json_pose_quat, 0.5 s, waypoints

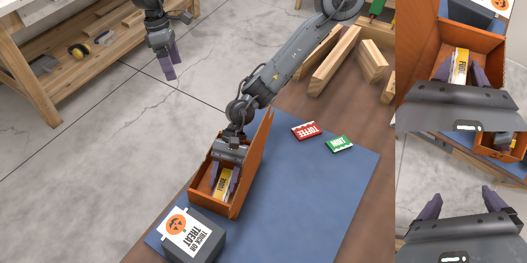R 383 65 1030, 5 31 -95, 82 53 22, 94. L 540 345 846, 72 21 -67, 28 -96 0, 47. Base. Camera 883 565 1596, -48 -41 -78, -60 80 -5
{"right": {"position": [0.383, 0.065, 1.030], "rotation": [0.051, -0.463, -0.872, -0.152], "gripper": 0.094}, "left": {"position": [0.540, 0.345, 0.846], "rotation": [0.059, -0.903, -0.130, -0.404], "gripper": 0.047}, "base": [0.000, 0.000, 0.000]}

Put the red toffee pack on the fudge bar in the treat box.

{"left": {"position": [0.493, 0.336, 0.908], "rotation": [0.055, -0.905, -0.120, -0.404]}}
